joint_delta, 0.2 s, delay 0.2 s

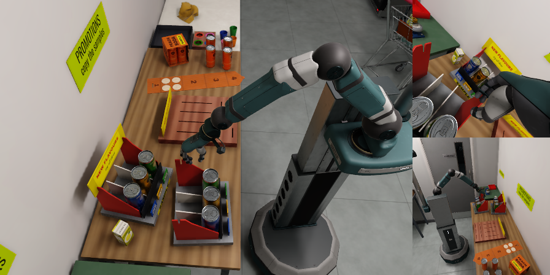R joints 97 39 96 13 0, -1 -612 1174, 2 9 -100, -13 -99 -9, 21, tips 15 29 124, 24 65 125, 6 65 125. Torso joints 890. Base. Camera 637 -636 2110, -62 6 -78, 11 99 -1

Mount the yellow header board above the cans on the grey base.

R500501499500500499t500500500i500500500m500500500 B453498546
